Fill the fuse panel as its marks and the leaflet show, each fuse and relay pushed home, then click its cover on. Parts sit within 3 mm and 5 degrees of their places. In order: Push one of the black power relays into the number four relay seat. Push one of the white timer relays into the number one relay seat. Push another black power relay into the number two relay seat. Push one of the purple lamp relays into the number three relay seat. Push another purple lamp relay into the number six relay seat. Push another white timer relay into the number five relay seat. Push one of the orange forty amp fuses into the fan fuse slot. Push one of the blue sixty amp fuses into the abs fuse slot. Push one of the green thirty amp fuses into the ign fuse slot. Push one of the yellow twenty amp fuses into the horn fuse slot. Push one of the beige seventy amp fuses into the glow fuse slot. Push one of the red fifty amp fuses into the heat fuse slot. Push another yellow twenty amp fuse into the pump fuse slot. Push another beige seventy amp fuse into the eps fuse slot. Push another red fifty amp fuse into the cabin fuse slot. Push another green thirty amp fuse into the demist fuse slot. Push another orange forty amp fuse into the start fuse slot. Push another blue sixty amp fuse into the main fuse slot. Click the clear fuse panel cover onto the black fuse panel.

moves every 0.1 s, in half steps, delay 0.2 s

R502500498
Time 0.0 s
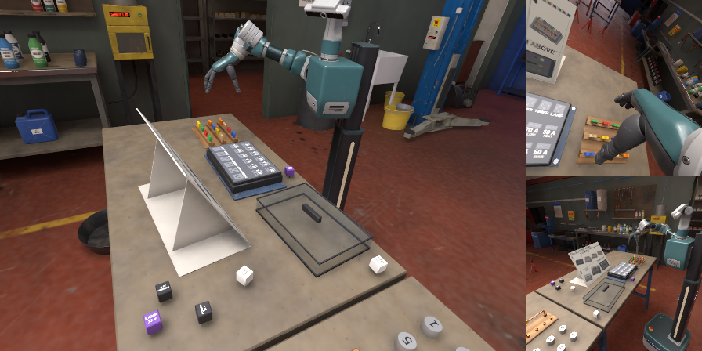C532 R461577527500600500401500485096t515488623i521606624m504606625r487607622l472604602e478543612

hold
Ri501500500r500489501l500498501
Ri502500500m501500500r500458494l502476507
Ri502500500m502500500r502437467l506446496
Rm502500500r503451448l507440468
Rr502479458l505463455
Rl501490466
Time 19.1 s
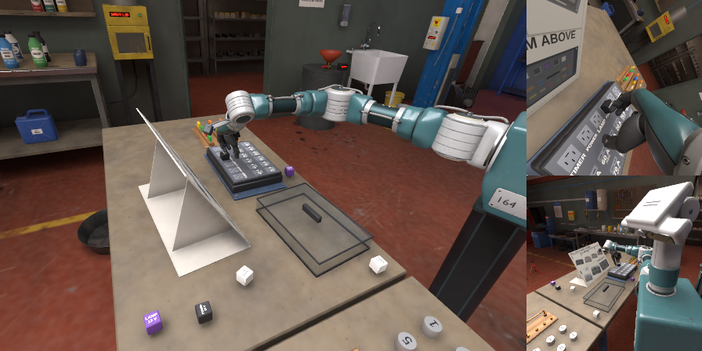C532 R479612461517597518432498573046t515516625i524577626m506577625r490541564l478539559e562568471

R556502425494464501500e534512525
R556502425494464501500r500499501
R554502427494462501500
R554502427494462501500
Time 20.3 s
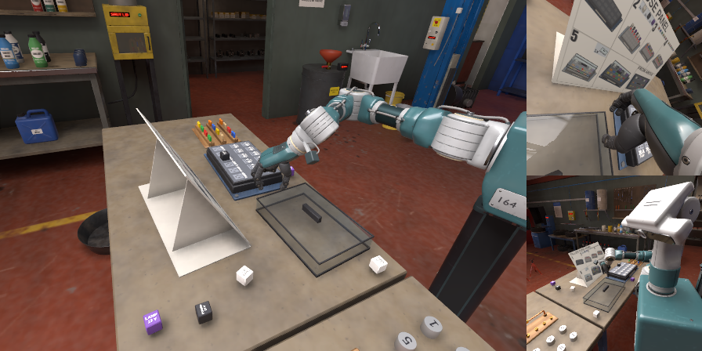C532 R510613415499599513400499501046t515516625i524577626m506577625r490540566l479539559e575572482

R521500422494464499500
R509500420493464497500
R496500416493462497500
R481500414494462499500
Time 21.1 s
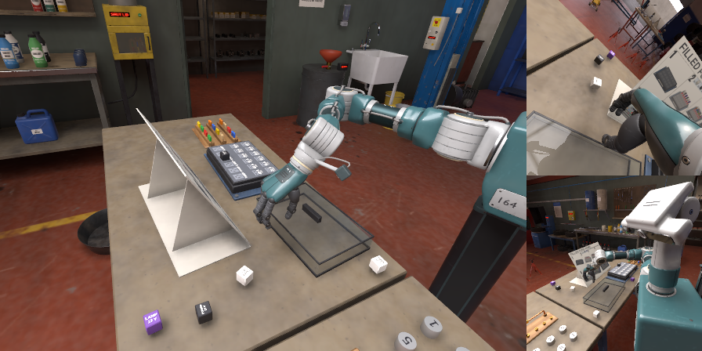C532 R508614379498600504415500447046t515516625i524577626m506577625r490540566l479539559e559568468

R443504413494466499500e453486428
R451516424494470499500e460488431
R459526439496476499500e470494444
R477534465498486500500
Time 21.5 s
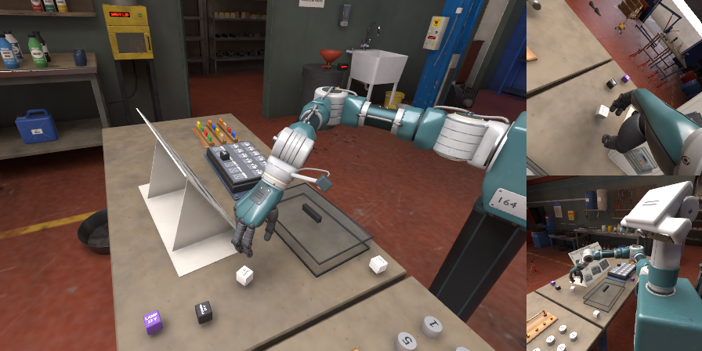C532 R496616360500600501431501427046t515516625i524577626m506577625r490540566l479539559e548565452

R492532489
R500520500
R502506502
hold
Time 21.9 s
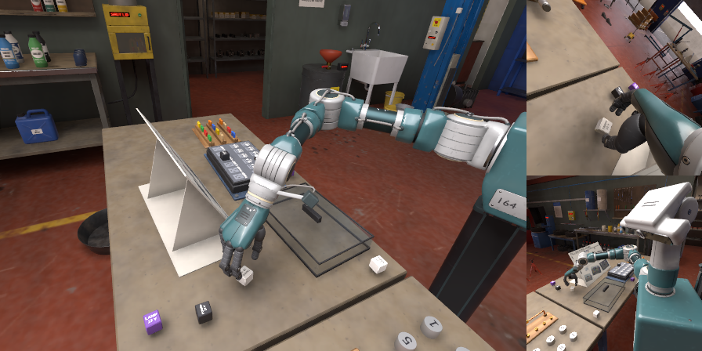C532 R492623355500600500436500423046t515516625i524577626m506577625r490540566l479539559e545566447

hold
R502514500500498500500t500505500i500494500m500495500
R500530500
R500534500500498500500t500505500i500493500m500495500
R502528500t500505500i500493500m500495500
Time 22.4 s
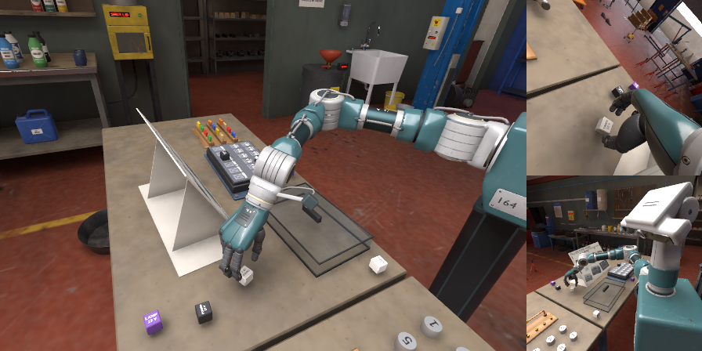C532 R492625355500600500437500423041t515518625i524574626m506574625r490540566l479539559e545566446

R504516501t500504500i500493500m500495501
Rt500505499i500493499m500495500
Rt500505500i500493500m500495500
R504500499t501500500i500498500m500494500
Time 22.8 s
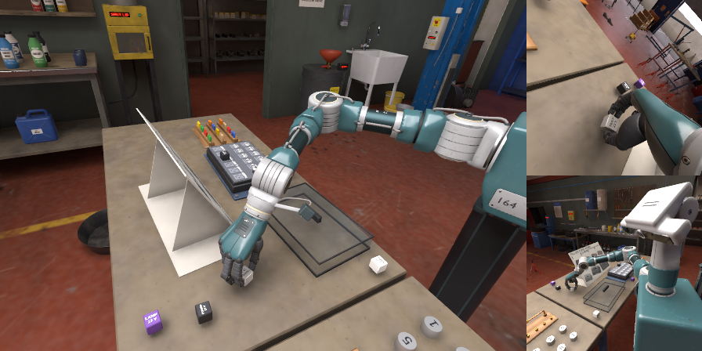C532 R491630355500600500437500422028t515524625i524565626m506568626r490540566l479539559e545567446

Rt501500500m500495500
Rt501507499i499495499m500499499
Rt500514497i499493498m500498498r500501498l500500498
R502496502t501518495i498491497m500496497r500500497
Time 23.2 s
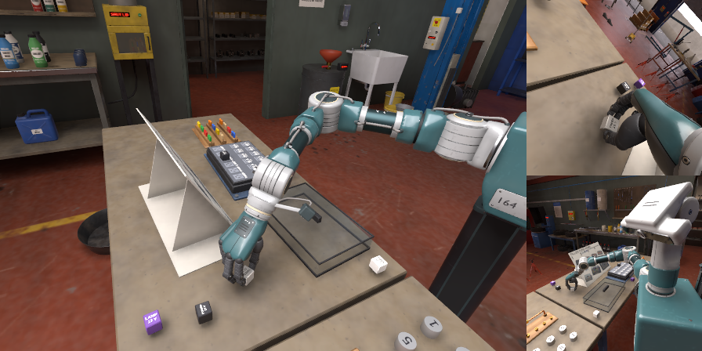C532 R492630355500600500437500422025t515523625i524563626m506563626r490540566l479539559e545567446

R502482500m499494498r500500497l501500497
R502462500t502515496r500500497
R504438499r500500497l501500498
R505420503500502500500r500500497l500500498
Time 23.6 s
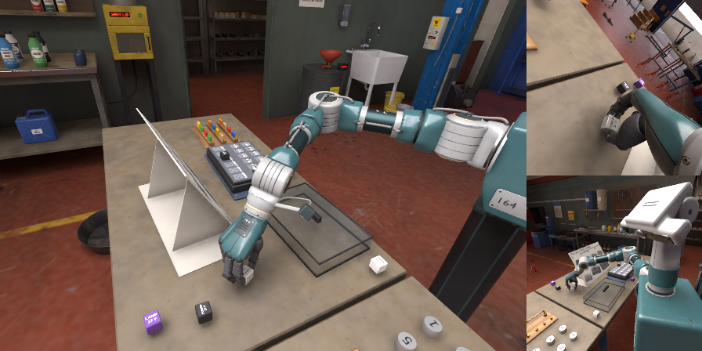C532 R491628355500600500437500422023t514526624i524563626m506565625r490540563l479539557e545567447

R511418521500512500500
R520430540500522500500r500501497l500500498
R524458555500532500500
R527484563500538500500l500501498
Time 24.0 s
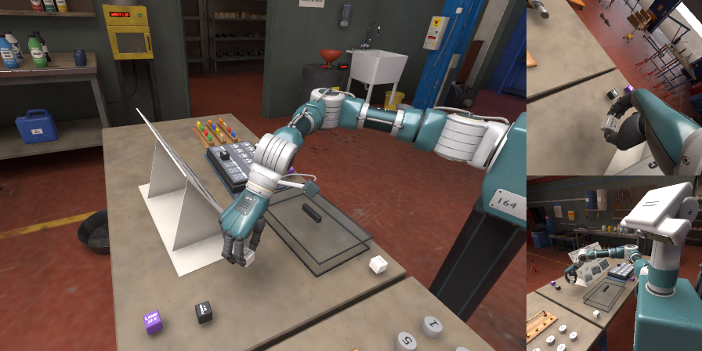C532 R493612358500600500432500426023t514526624i524563626m506564625r490540560l479539554e548564452

R528496565502538500500r499501498
R526498565502538500500
R522500566500538500500
R517500564500538498500r500502499l500501499
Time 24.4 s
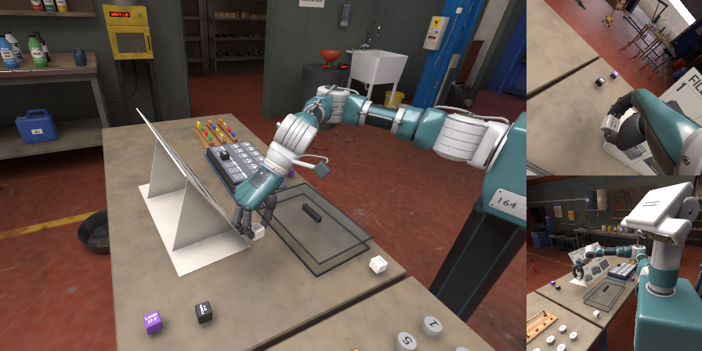C532 R499608374500600500413500451023t514526624i524563626m506564625r490541557l479540552e554566462

R509498563502538498500
R503498564502538500500
R499500563502540500500
R495498563500540500500
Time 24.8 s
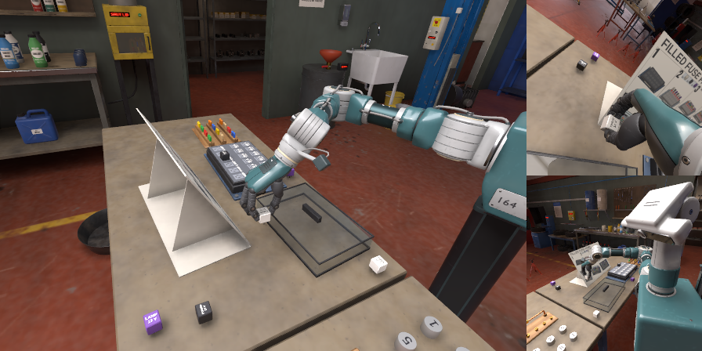C532 R501609386500600499403500474023t514526624i524563626m506564625r490543556l478541551e560568469

R491498562500538500500
R487498563502538500500
R483498561502538500500
R481498561500538500500
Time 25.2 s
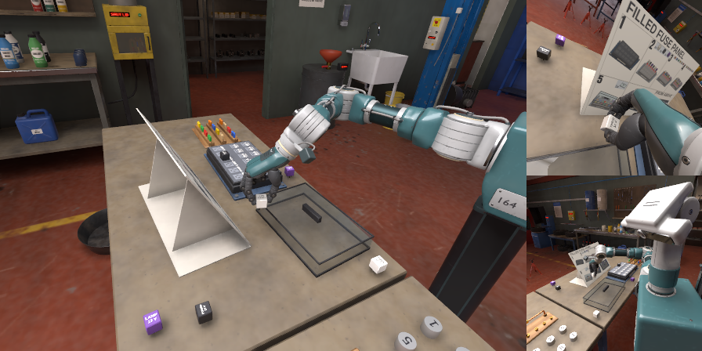C532 R499609400500600499400500504023t514526624i524563626m506564625r490543556l478541551e564568473

R481498561500538500500e507508507
R483498561502540500500
R483498561502540500500
R481498561500538502500
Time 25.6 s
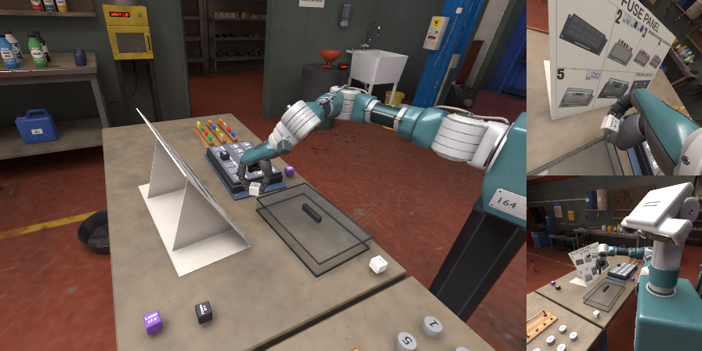C532 R494609414501600499405501532023t514526624i524563626m506564625r490543556l478541551e566570474

R481498561500538502500
R483498561502538500500t501514497m500494497
R483498561502538500500
R483498561500540500500
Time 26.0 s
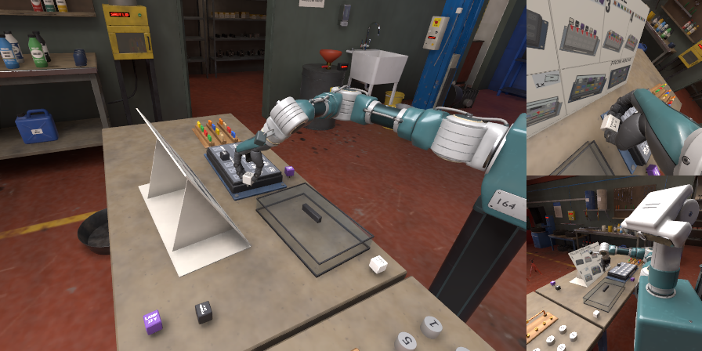C532 R490609427500600499419501558023t514526624i524563626m506564625r490543556l478541551e566569475

R481498561500540502500
R480500559500538502500
R484508555502534500500
R487516548502530500500
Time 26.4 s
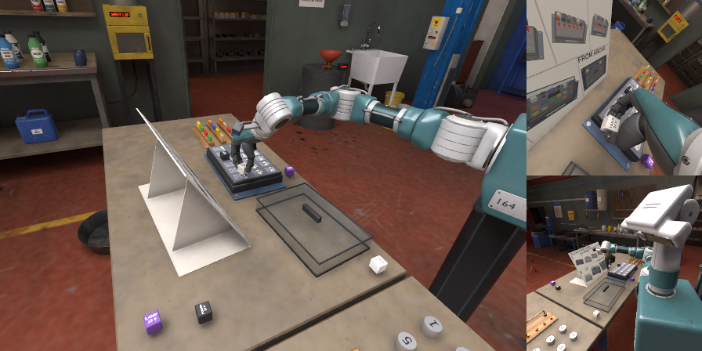C532 R485609441500600498440501580023t514525624i523563626m506564625r490543556l478541551e565569474

R494526529500520500500
R500530512500508502500
R503520504
hold
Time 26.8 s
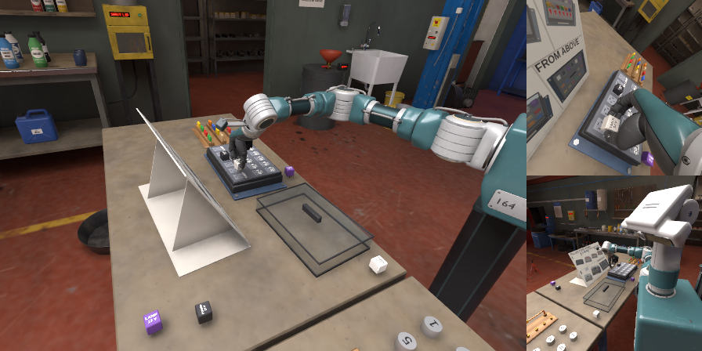C532 R482614449500600498455501589023t514525624i523563626m506564625r490543556l478541551e564569473

R504498499500500500500
hold
R502498500
R500502500500504502500
R500506502498506502500
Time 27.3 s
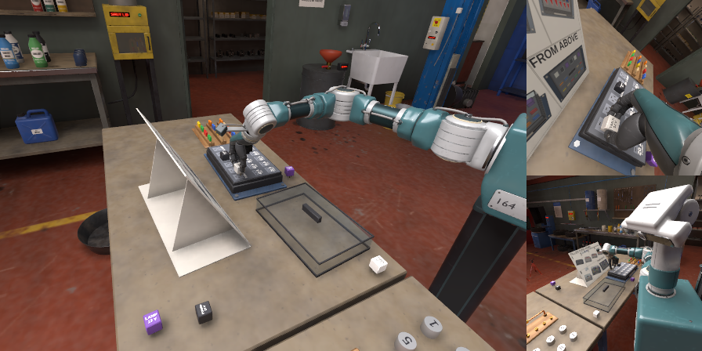C532 R482615449500600499456501590023t514525624i523563626m506564625r490543556l478541551e564569473

R500506502498508502500
R500506502501508504500
R500506500500504502500
R502506500
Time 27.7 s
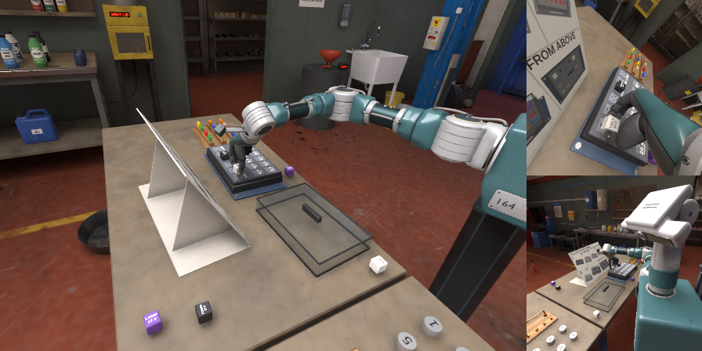C532 R481617450498600498460501592023t514525624i523563626m506564625r490543556l478541551e564569472

R504506501
R504508501
hold
hold
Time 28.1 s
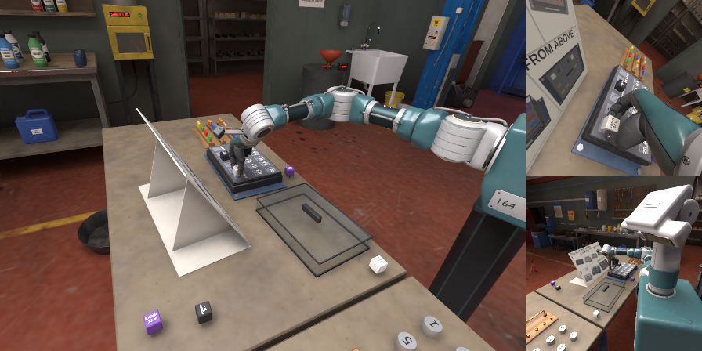C532 R481618450497600498461500592023t514525624i523562626m506564625r490543556l478541551e564569472

hold
R502508500t502524493i499487496m500491497r500500501
R502514500t504534488i498483494m500487495
R504522499t504534487
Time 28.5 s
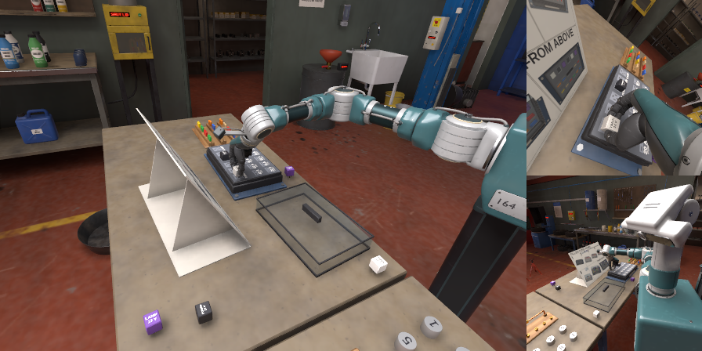C532 R481619450497600498461500592023t514525624i524562626m506564624r490543556l478541551e563569472

R504528499t504535486i497482493m499486494r500500499
R502526500t504534487
Rt505534487m499485494
hold
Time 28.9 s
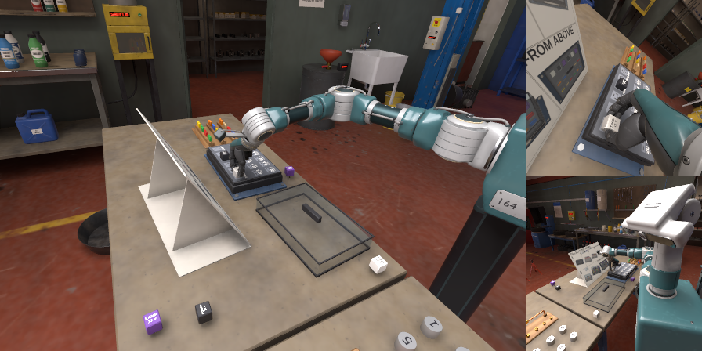C532 R481621450496600498461500592021t513526624i525562626m506564624r490543556l478541551e563569472

hold
R502508500t502518495i497491497m499492497
R502502500t499500500i499500500m499500500
R502500498t500499500i500501500m500501500
Rt500499500i501502500m500502500
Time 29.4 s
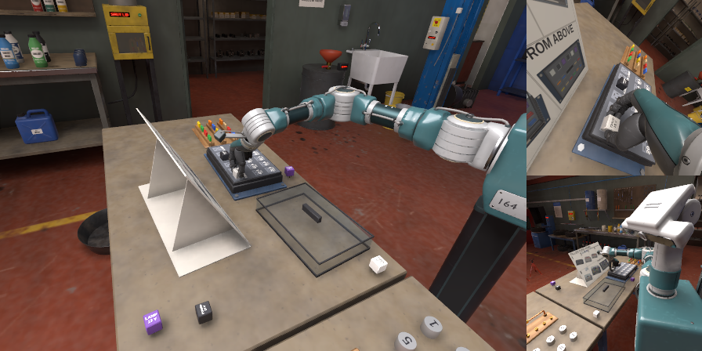C532 R481621450497600498461501592023t513524624i525562626m506564624r490543556l478541551e563569472

Rt501499500i501502500m500502500
R504494499t501498500i500503500m500503500
R504480499t501494500i500511500m500508501r500499504l500500502
R505466495500498500500t501493500i499513500m500511501l500499503
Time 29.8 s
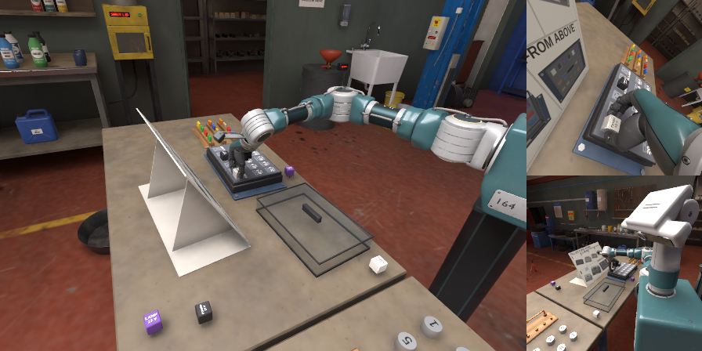C532 R481621450498600498461500592028t514522624i526565626m506567624r490543556l478541551e563569472

R514458472500490500500t501495500i499509500r500497504l501498506
R522456444500480500500m500504500r500499505
R533470418500470500500i499501500r500499505l500500503
R539490403500462500500r500500504l500500502
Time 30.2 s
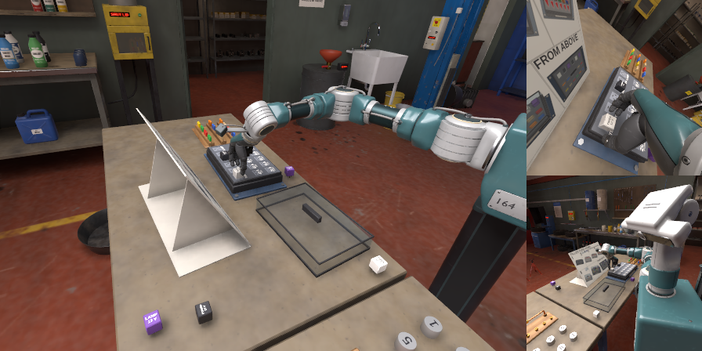C532 R484613444498600498454501589046t515516624i525577626m506577625r490540561l479539557e564569472

R542500399500460500500l500500502
R542502397500462498500t500501500
R542502397500462498500r500500501
R542502397500460498500
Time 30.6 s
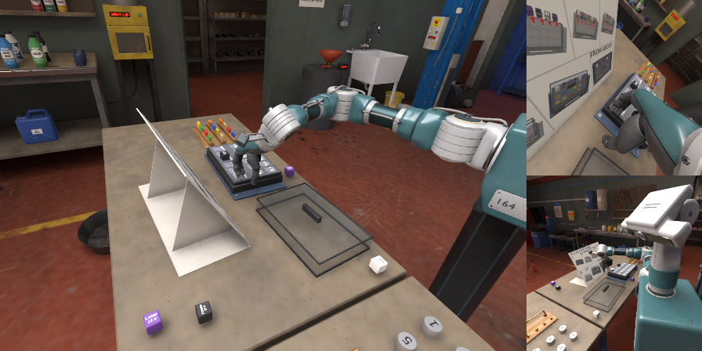C532 R492612422498600498431500572046t515516624i524577626m506577625r490540565l478539559e562568470

R542500397500460500500
R542500399500462500500
R540500399500462498500
R538502398500460498500
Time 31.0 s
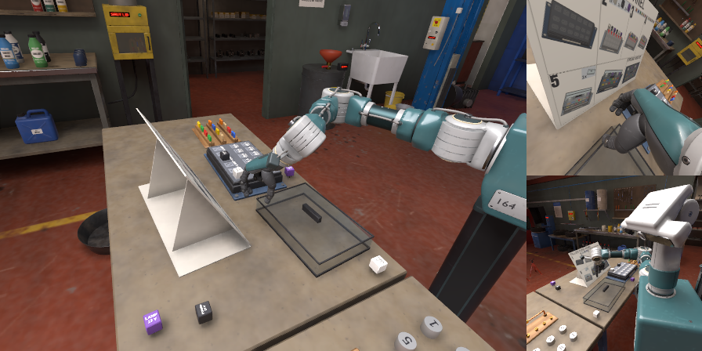C532 R500612400499600499413500549046t515516624i524577626m506577625r490540566l478539559e556569464

R530502399500460500500
R520500400500460500500
R504500400500462500500
R490502400500462500500
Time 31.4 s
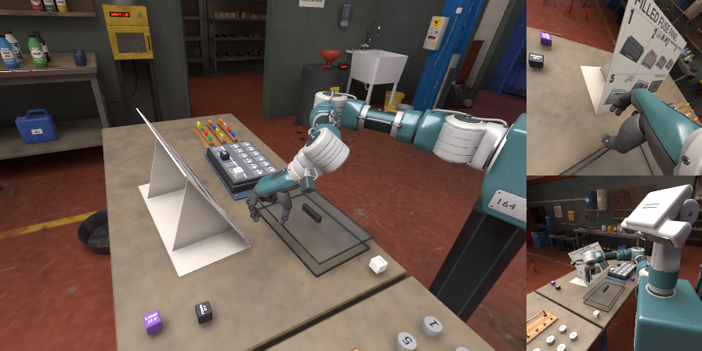C532 R506613377500600499402500521046t515516624i524577626m506577625r490540566l478539559e549569454

R472502403500462500500
R454500408498462500500
R437500414498464500500
R424500420498466502500
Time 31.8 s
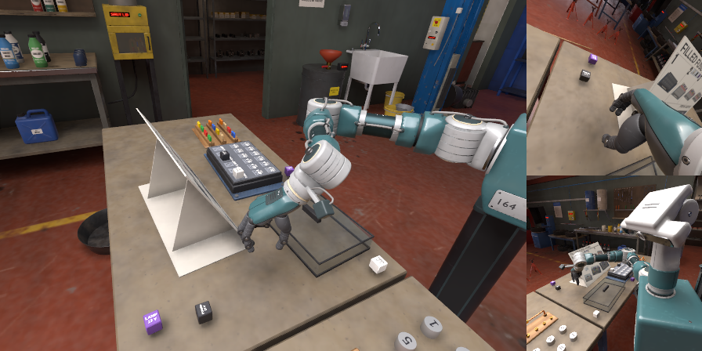C532 R500614356501600500400501492046t515517624i524577626m506577625r490540566l478539559e543571440

R416502425498468502500
R415504431498470502500
R425516440498474502500
R439528452498480502500e491476437
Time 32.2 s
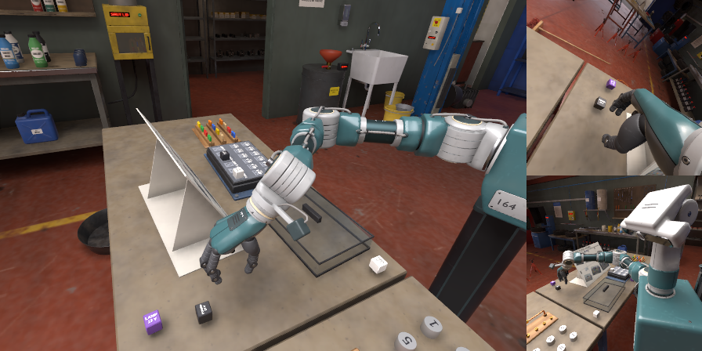C532 R480615338501600500406501465046t515517624i524577626m506577625r490540566l478539559e539572424

R464536473500488502500
R485528494
R501522504
R501506504
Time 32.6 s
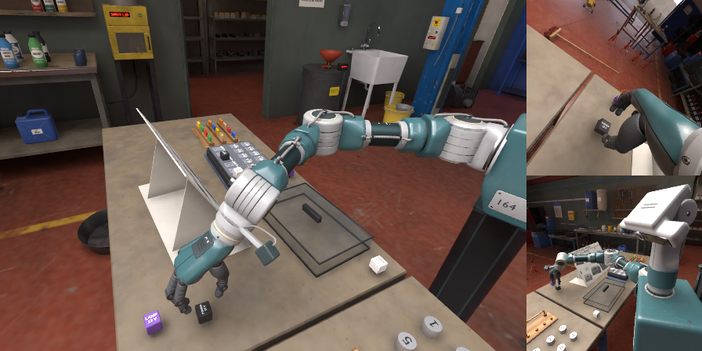C532 R473621332501600501409501458046t515517624i524577626m506577625r490540566l478539559e538570415

hold
hold
hold
hold
R504514499t500505500i500494500m500495500
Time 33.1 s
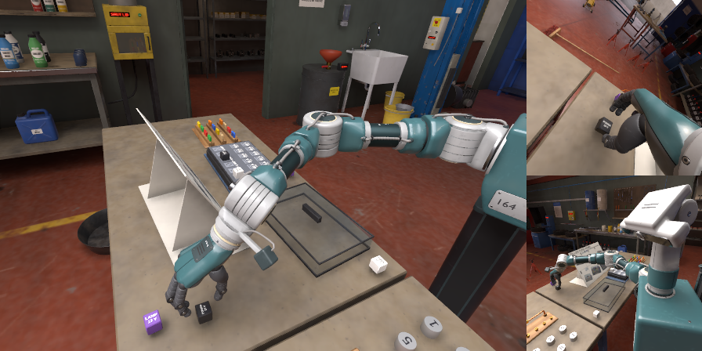C532 R473623333500600500409501458046t515517624i524577626m506577625r490540566l478539559e538571415

R504530499
R502534500t500505500i500494500m500495500
R502530502t500504500i500494500m500495500
R504516501t500504500i500493500m500495500
